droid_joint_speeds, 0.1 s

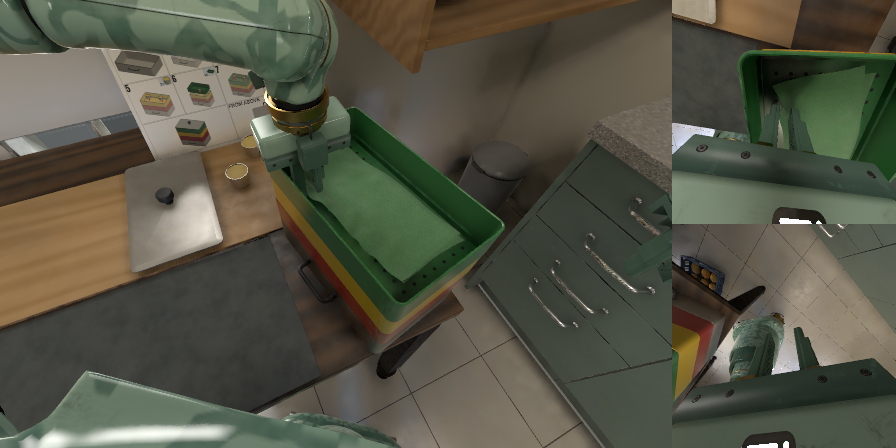R joints 110 73 -96 125 132 -112 90, 397 -320 985, -1 0 -100, -1 -100 0, 28. L joints 113 34 -103 112 126 -96 142, 450 118 972, 2 -1 -100, 59 -81 3, 14. Torso joints 283. Base. Head 12 55. Camera 159 15 1307, 56 12 -82, 21 -98 0

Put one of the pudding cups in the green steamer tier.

[0.00, -0.01, 0.00, 0.00, 0.00, 0.00, 0.01, 0.74, 0.17, -0.07, -0.08, 0.02, 0.14, -0.13, 0.18, 0.87, 0.000, 0.000, 0.000, 0.00, 0.00, 0.00]
